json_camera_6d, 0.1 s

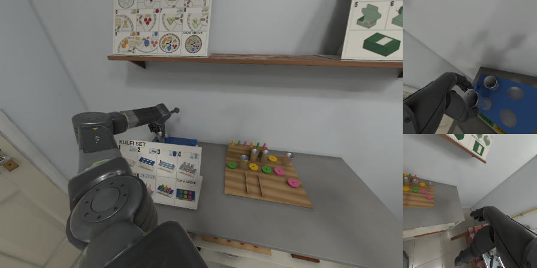R 428 86 13, -1 81 58, 77 -37 52, 96, tips 15 -12 123, 21 106 124, 4 106 125, -13 107 122, -28 104 102. L -260 3 857, 0 82 58, 70 41 -58, 38, tips 14 -19 124, 23 -72 125, 6 -72 125, -10 -42 58, -22 -41 53. Base. Head 50 35. Camera 664, 0 -81 -58
{"right": {"position": [0.428, 0.086, 0.013], "rotation": [-0.638, -0.451, 0.624, 0.770, -0.369, 0.521], "gripper": 0.096, "thumb": [0.015, -0.012, 0.123], "index": [0.021, 0.106, 0.124], "middle": [0.004, 0.106, 0.125], "ring": [-0.013, 0.107, 0.122], "little": [-0.028, 0.104, 0.102]}, "left": {"position": [-0.260, 0.003, 0.857], "rotation": [0.710, -0.408, 0.574, 0.704, 0.410, -0.580], "gripper": 0.038, "thumb": [0.014, -0.019, 0.124], "index": [0.023, -0.072, 0.125], "middle": [0.006, -0.072, 0.125], "ring": [-0.010, -0.042, 0.058], "little": [-0.022, -0.041, 0.053]}, "base": [0.000, 0.000, 0.000], "head": [0.880, 0.619]}

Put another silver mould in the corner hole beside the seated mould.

{"right": {"position": [0.428, 0.085, 0.013], "rotation": [-0.638, -0.450, 0.624, 0.770, -0.368, 0.522], "gripper": 0.096, "thumb": [0.015, -0.012, 0.123], "index": [0.021, 0.106, 0.124], "middle": [0.004, 0.106, 0.125], "ring": [-0.013, 0.107, 0.122], "little": [-0.028, 0.104, 0.102]}, "left": {"position": [-0.261, 0.033, 0.878], "rotation": [0.710, -0.409, 0.574, 0.705, 0.410, -0.579], "gripper": 0.023, "thumb": [0.015, -0.027, 0.123], "index": [0.023, -0.068, 0.125], "middle": [0.007, -0.068, 0.125], "ring": [-0.010, -0.043, 0.058], "little": [-0.022, -0.041, 0.053]}, "base": [0.000, 0.000, 0.000], "head": [0.879, 0.619]}
